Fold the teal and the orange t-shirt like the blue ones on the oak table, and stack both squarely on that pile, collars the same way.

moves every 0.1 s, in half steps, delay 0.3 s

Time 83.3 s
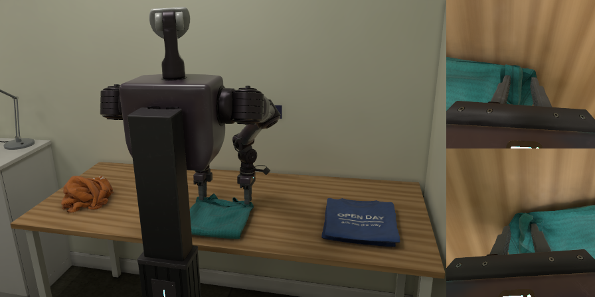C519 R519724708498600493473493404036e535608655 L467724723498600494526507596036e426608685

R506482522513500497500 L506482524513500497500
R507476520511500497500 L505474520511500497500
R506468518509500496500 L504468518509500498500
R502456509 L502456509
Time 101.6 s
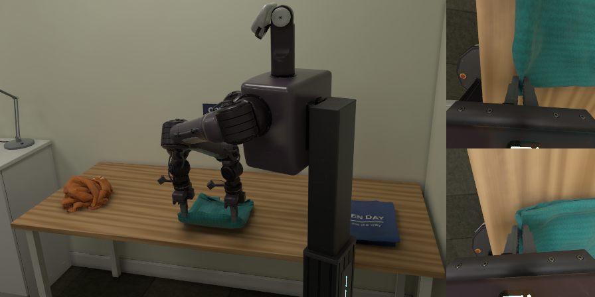C519 R453712660501600506525494597006e511603672 L503712648501600506524494597007e460606595

R504452507 L504452509496502501500e508472517
R506452510496502501500 L504452507495500503500e507470514
R506450510 L506452508498500501500e505472512
R505450512 L506452510
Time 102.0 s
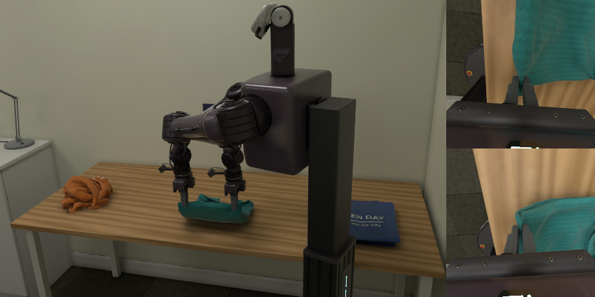C519 R454701663500600501525499597006e515596680 L504702650501600501525499597007e461601598

R503450511 L504452509
R504452509 L504452507
R506452510 L504450509500502500500
R506452510 L504452507e506464510
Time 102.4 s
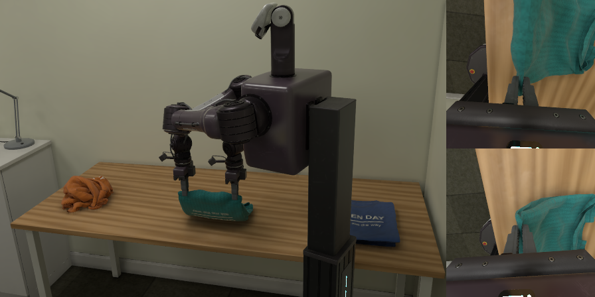C519 R455690666500600500526500597006e518590685 L505691653500600500525500597007e462595600

R506452510500502500500 L504452509e508448510
R504450509e505464503 L506452510e510448511
R505452512e504458501 L504452507e509450506
R506452510e506464502 L504450507e511448505
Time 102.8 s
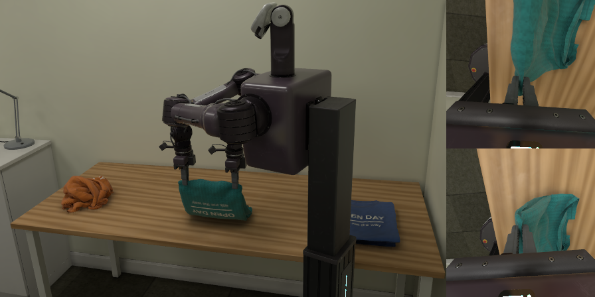C519 R455680669500600500526500597006e521584688 L506680655500600500526500597007e462588601

R504450509e506470502 L504450507500502500500e514448504
R504450509e504466499 L504452507e510460501
R504450507e505460497 L504450507e507468498
R505450505e505464495 L502450507e509464498
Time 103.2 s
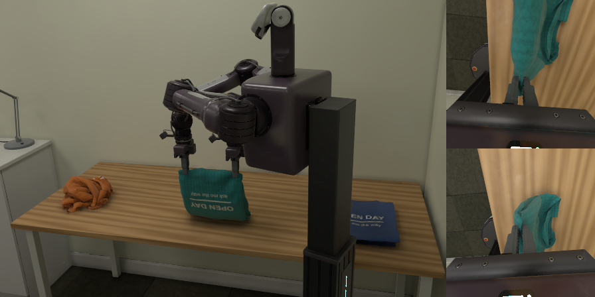C519 R456669672500600500526500596006e523575690 L506670658500600500526500596007e465576603

R503450505e504464493 L503452505e513456497
R503450505e505460491 L503450505e511460497
R503450505e505464491 L503450505e514460495
R503450505e505464489 L503450505e516456494
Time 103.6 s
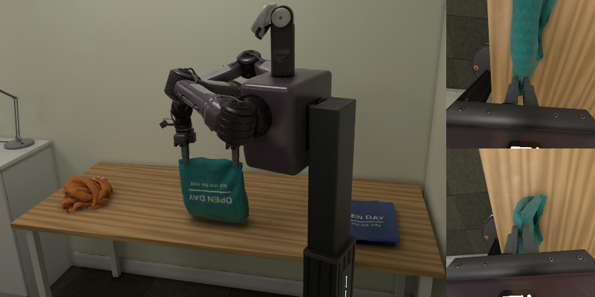C519 R457659674500600500527500596006e526567690 L507659660500600500527500596007e467567603

R505450505e506462487 L505450505e516462494
R505448505e505468489 L505450505e517462492
R503450505500502500500e505474491 L503450503e519460491
R503450505e504470486 L501450502e517466490
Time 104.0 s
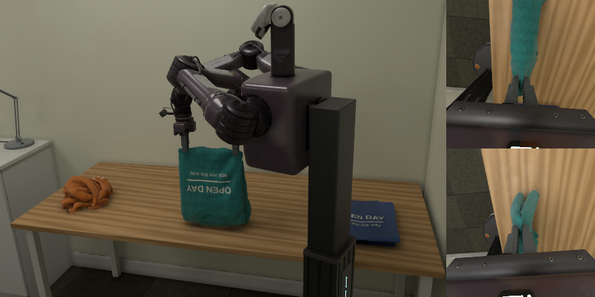C519 R458646676500600500526500596006e529556689 L508647662500600500527500596007e471555601

R503454503500502500500e503468482 L501454498500502500500e511474490
R502458501500504500500e502474486 L500460494500504500500e509472488
R502468501 L500468494500504500500e509472488
R502478501502504501500 L500476494500504500500e509478490
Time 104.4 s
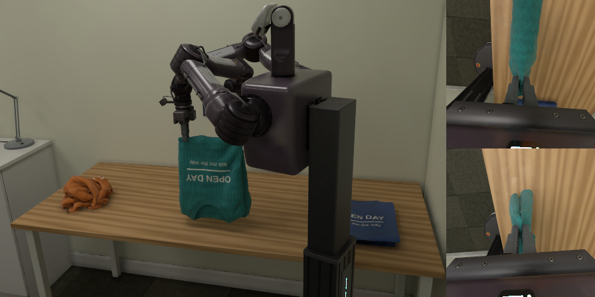C519 R458637678500600500527501596006e530550687 L508637663500600500527500596007e474549600

R502486501 Le505490495
R501494498500500500500 L501496496
hold
hold
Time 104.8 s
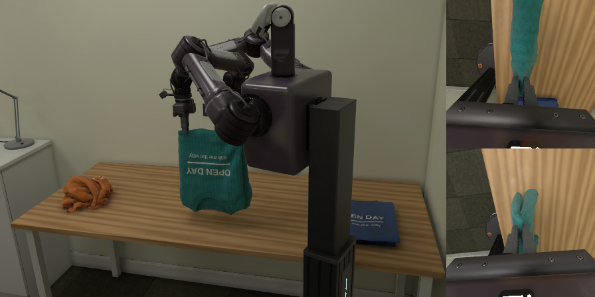C519 R458631678500600500530500595006e532546685 L508631663500600500530500595007e476543597

hold
hold
R502498494 L502498494
R500498492 L500498492
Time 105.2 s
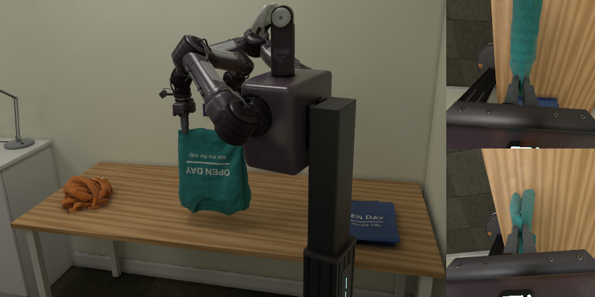C519 R458631679500600500530500595006e532546685 L508631663500600500530500595007e476542597

hold
L501498496
hold
hold
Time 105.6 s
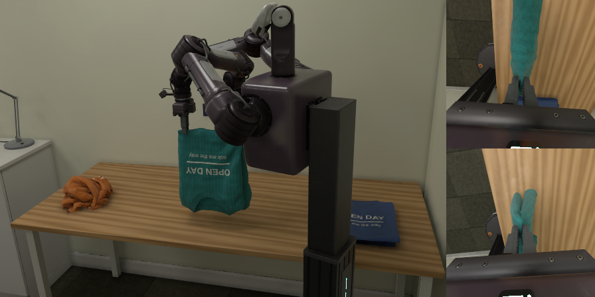C519 R458631678500600500530500595006e532546685 L508631662500600500530500595007e476542596

hold
hold
hold
hold
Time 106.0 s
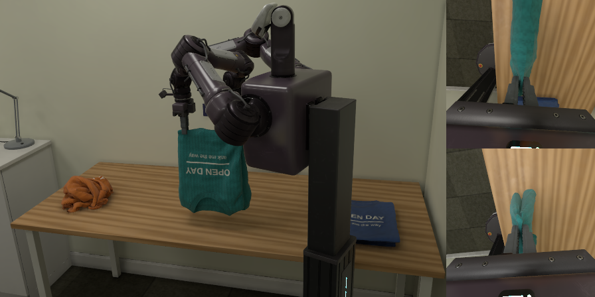C519 R458631678500600500530500595006e532546685 L508631662500600500530500595007e476542596

hold
hold
hold
hold
R501498498500504500500 L496498491500504500500
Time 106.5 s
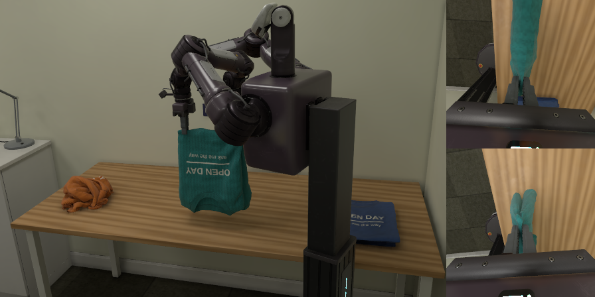C519 R458631678500600500530500595006e532546685 L508631662500600500530500595007e476542596

R498496499500508500500 L492498485500508500500
R496496499500512500500 L487496480500512500500
R494496500500516500500e490496489 L482494474500516500500
R493494502500520500500 L479494470500520500500
R493492502502520501500 L478494467500520500500
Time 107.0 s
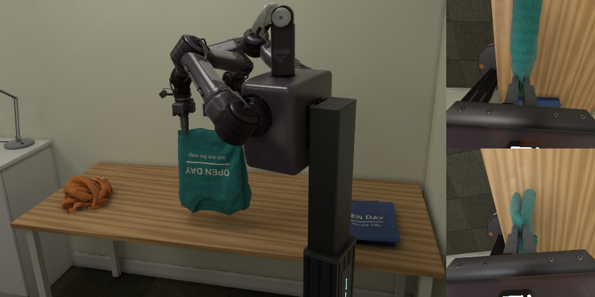C519 R458631678500600500533500594006e532546685 L507631661500600500533500594007e475542595

R498496501502520501500e489502493 L480496468500522500500
R498496499500522500500 L479496470500522500500
R502496501500522500500 L479496470500522500500
R504498499500522500500 L479498470500522500500
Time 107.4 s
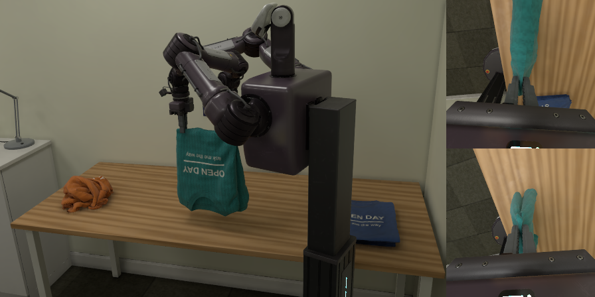C519 R456630679500600500545500589006e530545684 L502630656500600500545500589007e470539590

R504498499500522500500 L479500470500522500500
R504498499500522500500e497498495 L479498470500520500500
R505498497500522500500e498490491 L479498470500520500500
R505498497500520500500 L480498468500522500500
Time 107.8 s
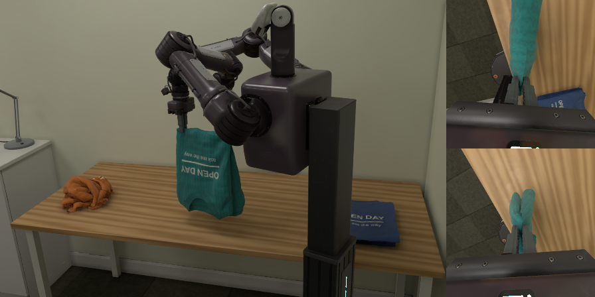C519 R456630680500600500560500580006e530546684 L497630649500600500560500580007e466537584

R507498498500520500500 L479498470499522502500
R505498497500522500500 L479498471499522502500
R507498498500522500500 L476498473498522499500e493490473
R507498498502522501500 L474498474498522499500
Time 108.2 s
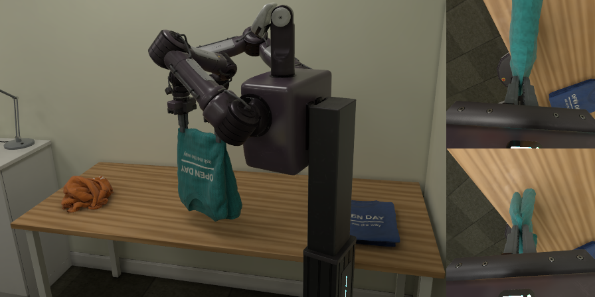C519 R457630680500600500572500570006e531544684 L493630643500600500572500570007e462536578

R507498496502522501500 L473498476500522500500
R508498494500522500500e499496496 L473500476500520500500
R508498494500522500500e498490491 L473500476500520500500
R506498493500520500500e497496495 L473498476500522500500
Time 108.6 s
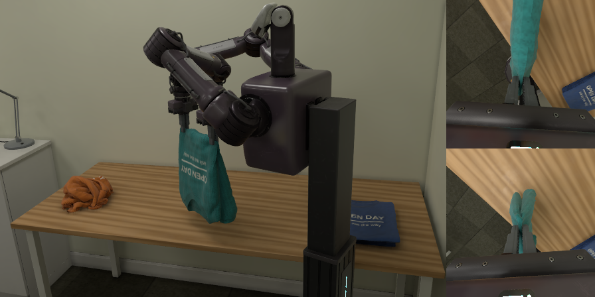C519 R458630680500600500582500557006e532545685 L487630638500600500582500557007e460534572

R507498496500520500500e498502499 L475498477499522502500
R507498496500522500500 L475498479499522502500
R510498494500522500500 L472498480500522500500
R510500492500522500500 L472498482500522500500
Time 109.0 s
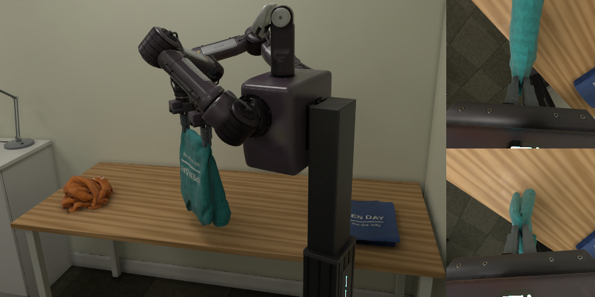C519 R459629679500600500591500541006e533544685 L480630632500600500591500541007e457532564

R509498490500522500500 L472498482500520500500
R507498488500522500500e499496498 L472498482500520500500
R509498488500522500500e500488492 L472498482500522500500
R509498490500520500500 L472498482499522502500
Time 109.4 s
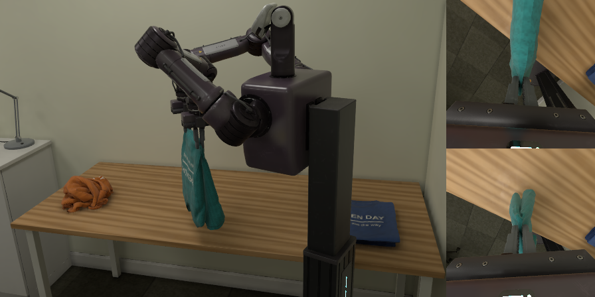C519 R460630679500600500596500527006e534545686 L474630629500600500596500527007e456532560

R509498490500518500500 L475498485499520502500
R508498492500518500500 L478498488500518500500
R508498494500514500500 L484498490500514500500
R505498495500510500500 L488498491500510500500
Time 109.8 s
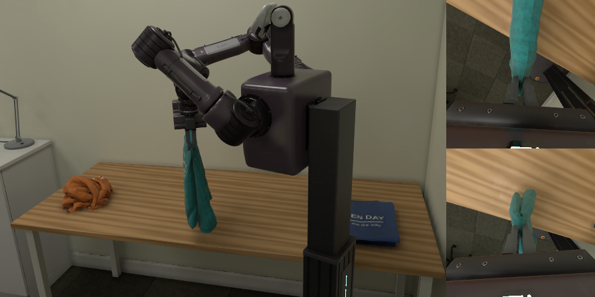C519 R462630677500600500599500511006e535543686 L467630625500600500599500511007e456531555

L495498495
hold
hold
hold
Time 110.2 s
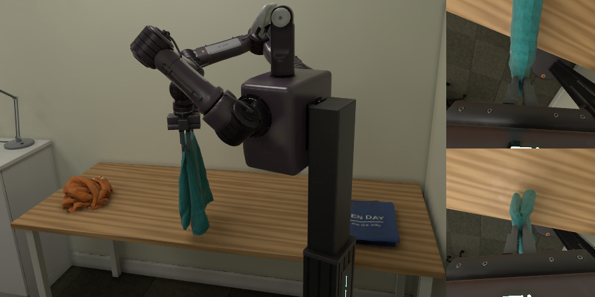C519 R463629676500600500600500501006e536544687 L463630623500600500600500500007e455531553

hold
R504500499 L502500499
R504500501 L502500501
hold
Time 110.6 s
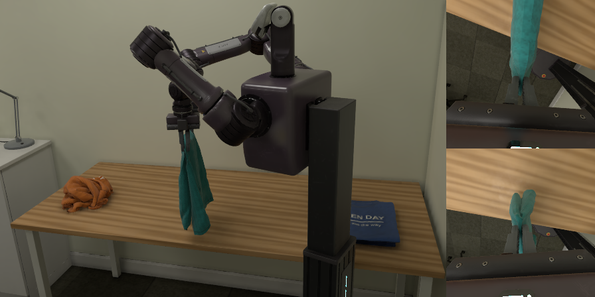C519 R463629675500600500600500500006e536544687 L463630623500600500600500500007e455531552

hold
hold
hold
hold
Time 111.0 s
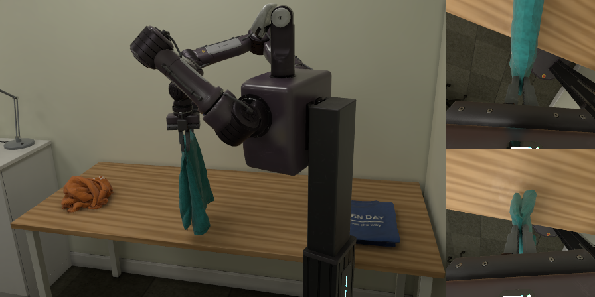C519 R463630676500600500600500500006e536544687 L463630624500600500600500500007e455531553

B500500498
B500501494
B501501488
B501502482
B502502477
B502503471
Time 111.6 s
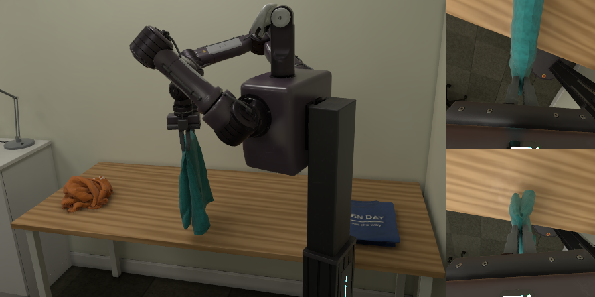C519 R464630677500600500600500499006e537544687 L463630625500600500600500499007e455531554

B502504465
B502504460
B503504455
B503505450
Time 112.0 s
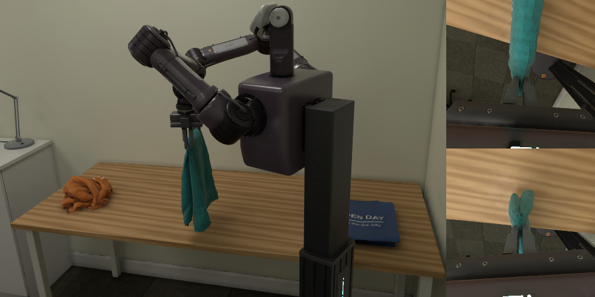C519 R471630683500600500600500491006e543544688 L466630631500600500600500491007e452531560

R502498499500502500500 B503505446
L502498499 B503505442
B504506437
B504507433
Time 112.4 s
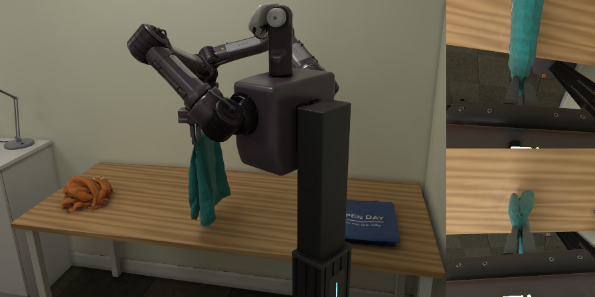C519 R487630695500600500597500474006e561544687 L474630644500600500597500475007e448531578

B505507430
B505507427
B505507424
B505507422
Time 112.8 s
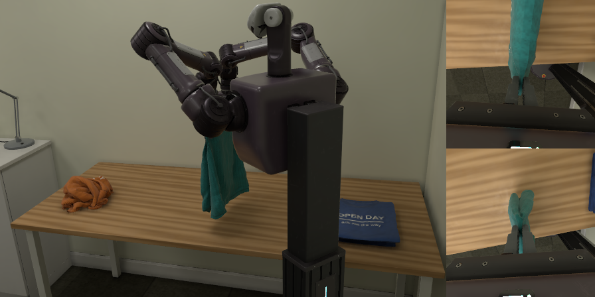C519 R506630704500600500590500457006e574544684 L484630657500600500591500458007e447531593

B505507421
B505508419
B505508417
B505508416
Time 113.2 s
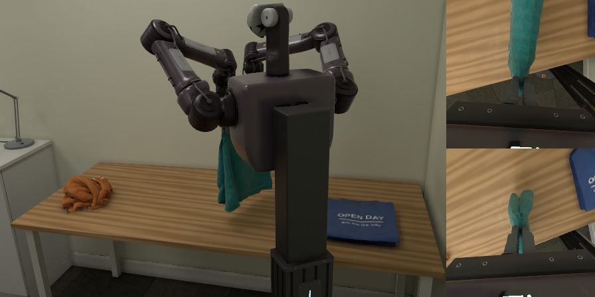C519 R533630711500600500578500437006e595544676 L501630670500600500578500438007e450531617

B505508417
B505508417
R501498496 B505508417
B505508418
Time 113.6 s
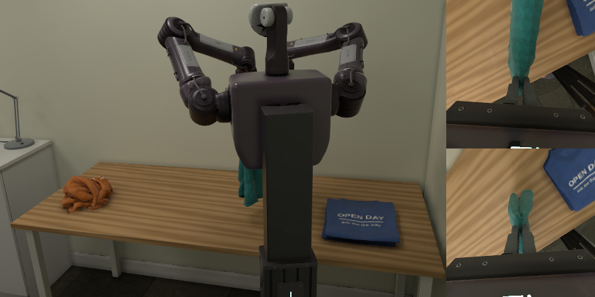C519 R567630710500600500557500418006e619544657 L525630681500600500557500418007e462531647

B506507420
B505507421
B505507423
B505507426
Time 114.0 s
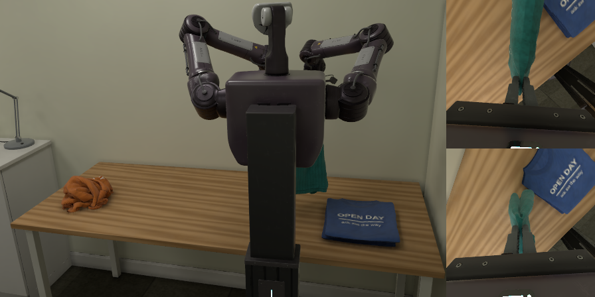C519 R593630703500600500537500407006e629544642 L545630684500600500537500407007e474531662

B505507429
B504507433
B503506436
B503505440
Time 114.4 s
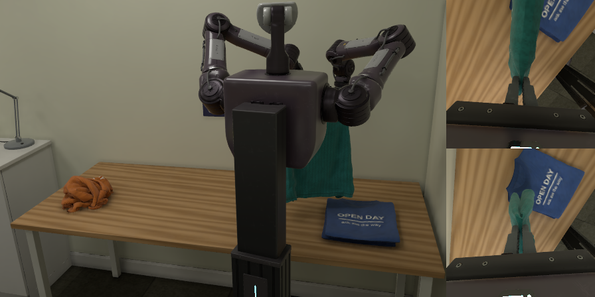C519 R618630689500600500514500401006e639544621 L566630682500600500515500401007e493531678

B504505444
B504505448
B503505453
B502504459
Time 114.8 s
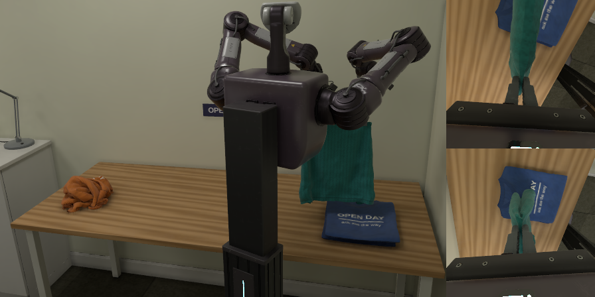C519 R635630674500600500495500400006e643544602 L583630676500600500495500400007e511531687

B502504464
B502503469
B501502474
B501502480
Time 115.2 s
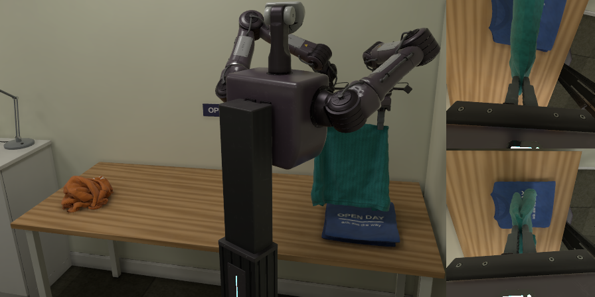C519 R647630660500600500480500402006e643544586 L596630670500600500480500402007e528531692

B501502486
B501501492
hold
hold
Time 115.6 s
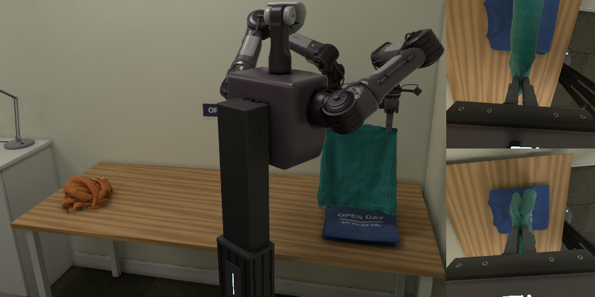C519 R651630653500600500473500404006e642544580 L601630667500600500473500404007e534531694

hold
hold
hold
hold
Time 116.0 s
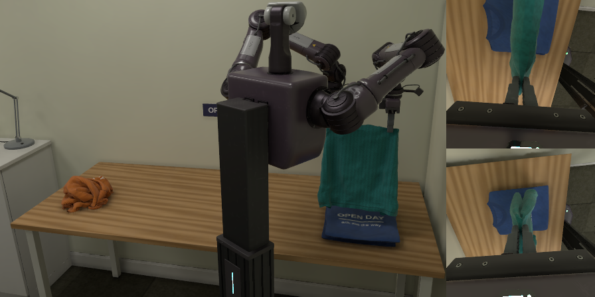C519 R651630653500600500473500404006e642544579 L601630667500600500473500404007e535531694

hold
hold
hold
hold
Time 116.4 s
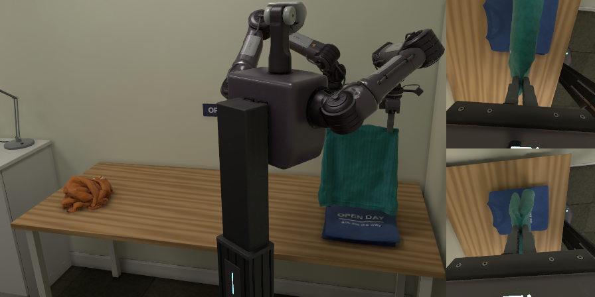C519 R651630653500600500473500404006e642544579 L601630667500600500473500404007e535531694

hold
hold
hold
hold
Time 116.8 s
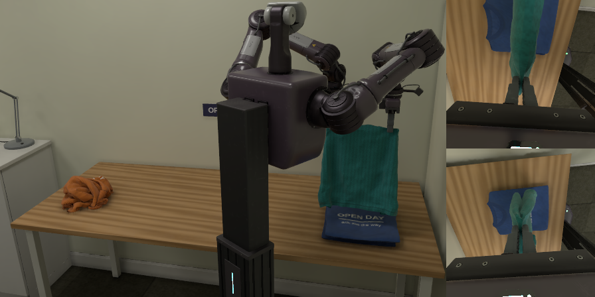C519 R651630653500600500473500404006e642544579 L601630667500600500473500404007e535531694

hold
hold
hold
hold
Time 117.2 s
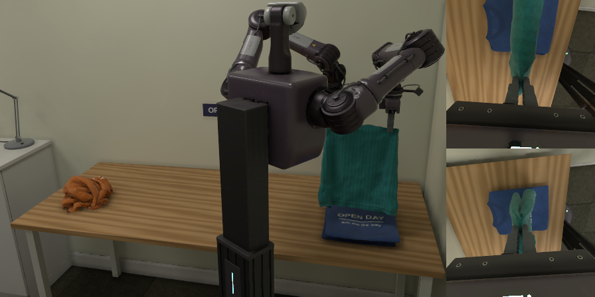C519 R651630653500600500473500404006e642544579 L601630667500600500473500404007e535531694

R500498506 L500498506
R505498514502500499500 L505498514504500499500
R506500522505500497500 L506500522507500498500
R511498530507500498500 L509500529507500498500
R513498537509500498500 L511498536507500498500
R514498541509500496500 L514496539509500498500
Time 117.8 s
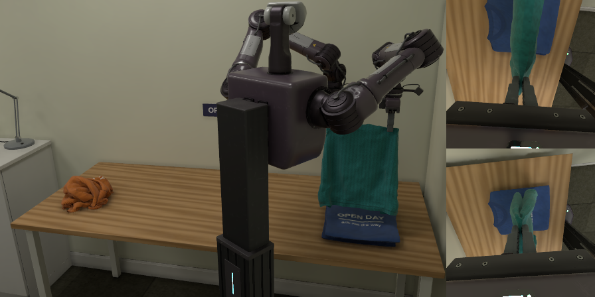C519 R652630655500600501473501404006e642544581 L602630669500600501473501404007e535531693

R514498541509500496500 L514498541509500498500
R514498541509500496500 L514498541509500496500
R514496541511498497500 L512498540509500496500
R514496541511498499500 L512496539509500498500
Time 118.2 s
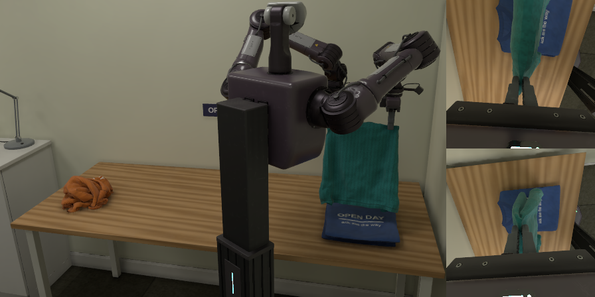C519 R655630663502600506473507404006e641546585 L605630676502600507474507404007e536531693

R514498541509500498500 L514498539511500499500
R516498542509500496500 L514498539511500497500e514516508
R514498541509500496500 L514498539509500496500e513518512
R514498541509500496500 L512498540509498496500e514518510
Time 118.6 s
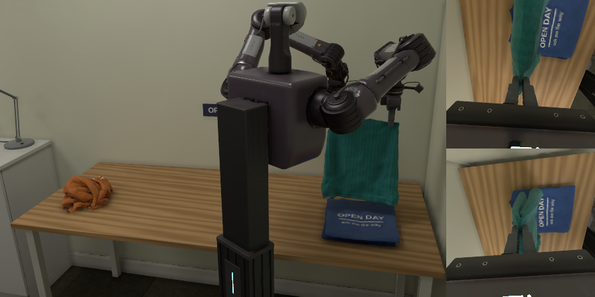C519 R659629674503599514475515404006e640549591 L608630687503599514474514404006e538531692

R512500540511500497500 L512498540511500497500e513520512
R510502540513500497500 L510502540513500497500
R512502540514500495500 L509502542513500497500
R512500540514500495500 L511502542514500495500
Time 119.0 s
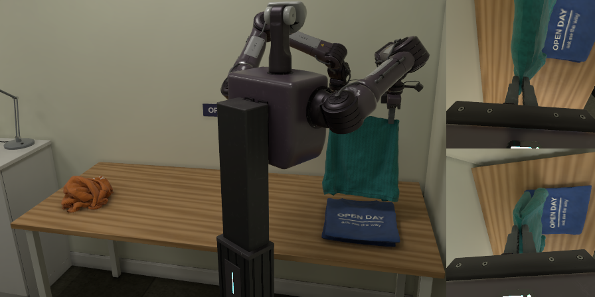C519 R662630683506598521475522405006e638551596 L612630696506598521476522406006e539534695

R511500542514500495500 L511502542514500495500
R511500542514500495500 L511500542513500497500e515516506
R511502542513500497500 L511500542513500497500e513522512
R509502542515502498500 L511502542514500495500e512518507
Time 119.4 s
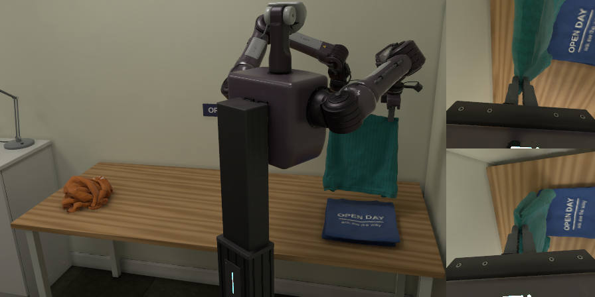C519 R665630692508595529476530408006e637554599 L614630705508595529476530408006e540535695

R510504540514502495500 L510504540514500495500e514514502
R510508534514500495500 L508508533513500497500
R505518520511500497500 L504518522511500499500
R500528506507500498500 L502526507507502498500e516526510
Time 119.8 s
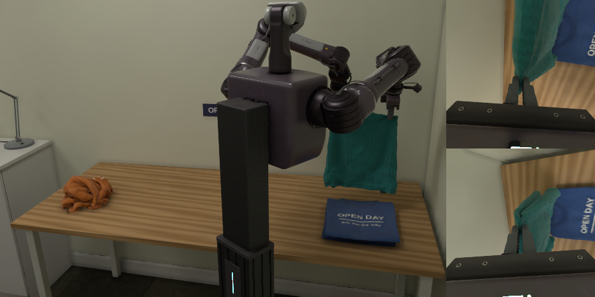C519 R668631702510592538477539411006e636558603 L617631715510592538477539411006e542538697

R497530487 L497530489e512532518
R493528471500500500500 L491530473500500500500e513526512
R489524462498500501500 L489524464
R489522458 L488520460498500499500
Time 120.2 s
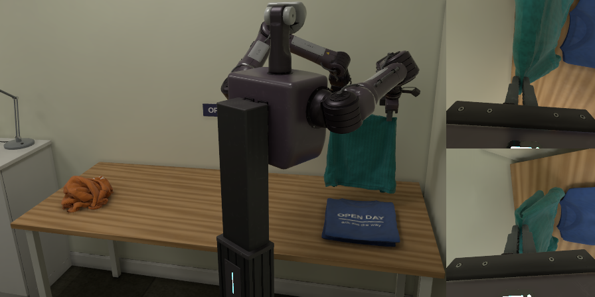C519 R669635708512589545478546414006e637563605 L619636721511589544477546414006e544542698

R489518456498500501500 L489518458496500501500
R489516458496500501500 L489518458
R488516460496500501500e510496480 L489516458498500501500
R486516459498500501500 L486516459496500501500
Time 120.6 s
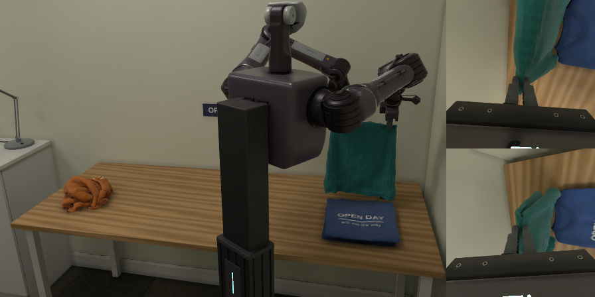C519 R668642701512589543478545414006e642563598 L617642715512589544477545414006e545545700

R487516457498500501500 L486518459496500501500
R489518458496500501500 L488518460
R491520458 L488518460498500501500
R488522460498500501500 L489520462
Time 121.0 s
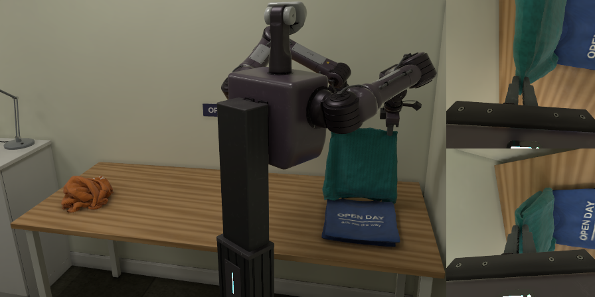C519 R665646693511591541477543412006e645562592 L615646705511591541477542412006e547546699

R488522461 L488522461
R489522462 L488522461498500499500
R489520462498500499500 L489520462
R488520461 L489520462
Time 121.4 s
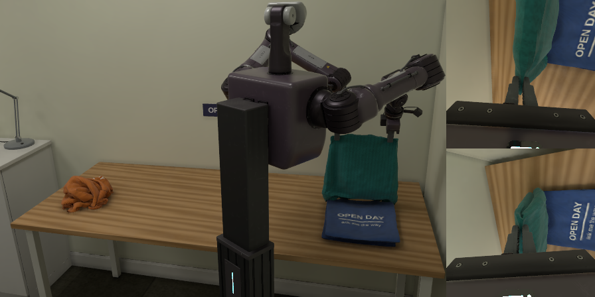C519 R663650684510592539477540411006e648562585 L613650697510592539477540411006e550548699

R488522461 L488522461498500501500
R489522462498500501500e507504483 L487522463
R490518466e504500486 L488520466
R489516470 L491516471
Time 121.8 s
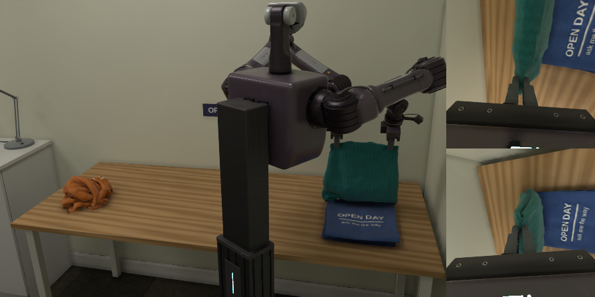C519 R661655676510592538477539411006e651564579 L611656689510592538477539411006e554550697

R490514475 L492512475
R494508484 L492508483498500499500
R496502493 L494504492
hold
